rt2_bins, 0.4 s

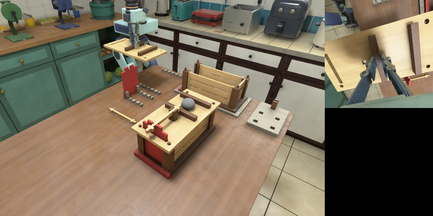R 375 -363 235, 0 0 -100, 100 0 0, 17. Base. Camera 1199 -1130 625, -51 62 -60, 77 63 0

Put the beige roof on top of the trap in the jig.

0 128 128 128 128 128 128 252 136 175 128
